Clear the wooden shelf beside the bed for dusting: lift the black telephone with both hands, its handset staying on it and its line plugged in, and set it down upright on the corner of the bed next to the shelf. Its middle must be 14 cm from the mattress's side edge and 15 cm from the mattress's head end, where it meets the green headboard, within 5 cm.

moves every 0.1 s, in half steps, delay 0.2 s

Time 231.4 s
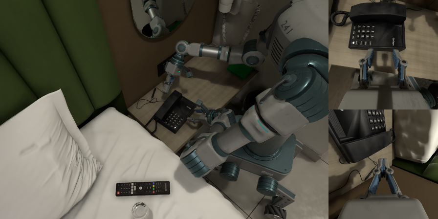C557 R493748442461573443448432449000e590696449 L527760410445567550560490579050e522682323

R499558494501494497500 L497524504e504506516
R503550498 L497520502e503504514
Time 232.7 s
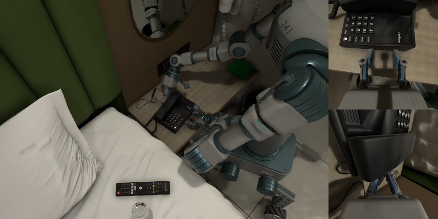C557 R490769440468574441455433441000e574688453 L525770411446567550561490579050e525685327

R504494500
hold
hold
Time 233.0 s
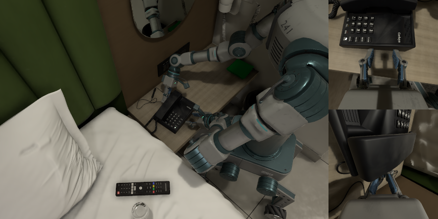C557 R491769440468574441455433441000e575688453 L525770411446567550561490579050e525685327

hold
R503496498 L499496503
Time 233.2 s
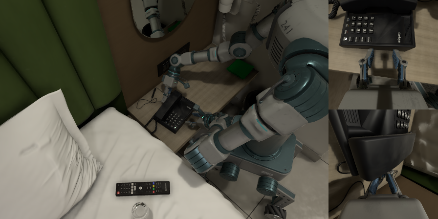C557 R491769440468574441455433441000e575688453 L525770411446567550561490579050e525685327

R509496495 L494496506
R513496490 L491498509501500502500
R513496490 L490498510
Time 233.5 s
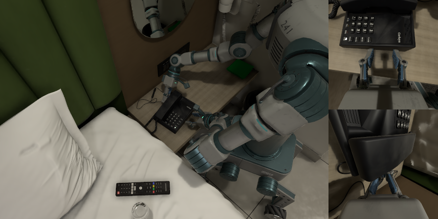C557 R491769440468574441455433441000e575688453 L525770411446567550561490579050e525685327

R515498487 L486498512
L485498513
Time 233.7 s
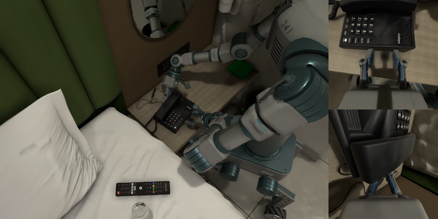C557 R492769440467574442455433441000e578690452 L525770412445567550561490579051e525685328

R516500484
L485498513
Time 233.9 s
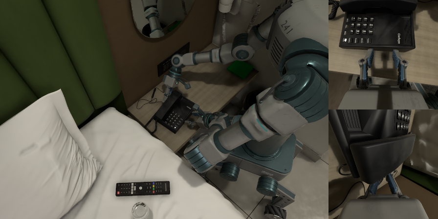C557 R492769440466574442455433441000e578690452 L525770412446567550561490579051e525685328

R516494484 L485492513
R516486484 L485484513
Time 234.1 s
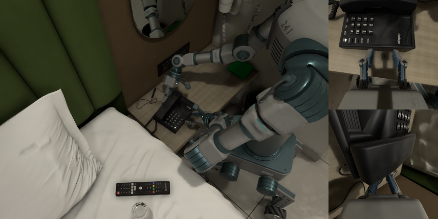C557 R492769440465574443455433441000e579691452 L525770412446568550560490579051e525685328

R515474487 L483468514
R515462485 L482454513
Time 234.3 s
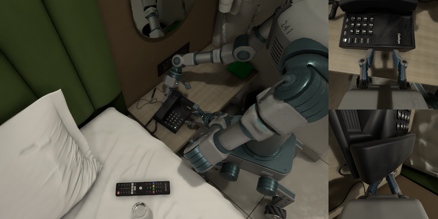C557 R492768440465574443455433441000e580691451 L525770412446568550560490579051e525685328

R516466484 L482458513
R516482484 L482476513
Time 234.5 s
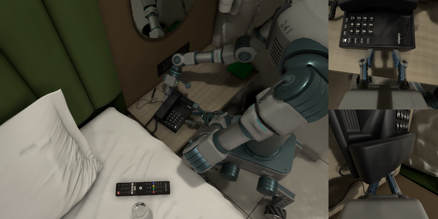C557 R492765440465575443455434441000e583693451 L525766412446568549560490579051e523684326

hold
hold
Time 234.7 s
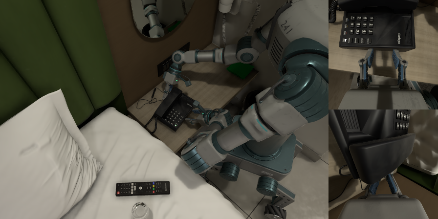C557 R492762440465575443455434441000e584693451 L525764412446568549560490579051e522683326

hold
Re499498519
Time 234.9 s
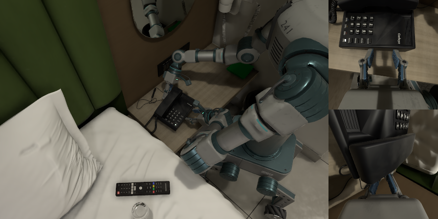C557 R492761440465574443455433441000e584693451 L525763412446568549560490579051e522683326

R515502487e502496540
Re502492549
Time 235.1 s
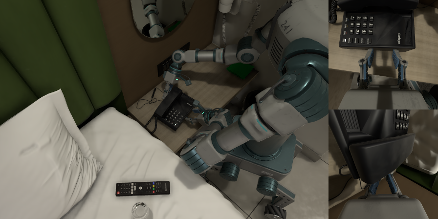C557 R492761439465574443455433441000e584693452 L525763412446568549560490579051e522683326

Re500490548
Re497486548
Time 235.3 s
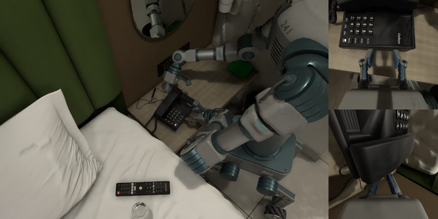C557 R492761439465574443455433441000e585693455 L525763412446568550560490579051e522683325

Re494484547
Re490480544
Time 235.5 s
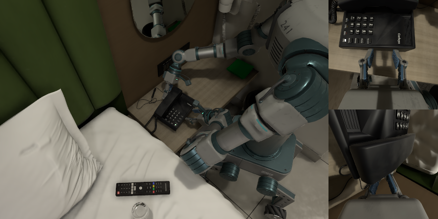C557 R492761439465574443455433441000e585692460 L525763412446568550560490579051e522683325

R516500488e489480541
Re485478538
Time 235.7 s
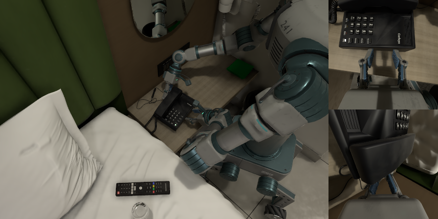C557 R492761439465574443455433441000e585691465 L525763412446568550560490579051e522683325

Re483476535
Re479472532
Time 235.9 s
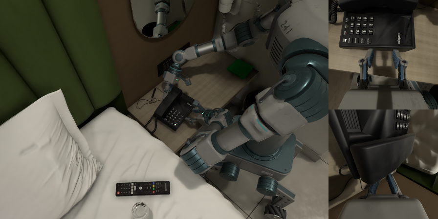C557 R492761439465574443455433441000e584688470 L525763412446568550560490579051e522683325

Re477472529
R515500487e477472524
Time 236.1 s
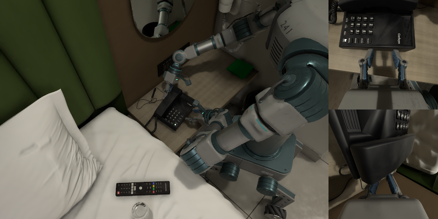C557 R492761439465574442455433441000e582684477 L525763412447568550560490579051e522683325

R515490487497498495500e483476523 L483482510
R514470483498500497500e497480527 L478464501500504504500
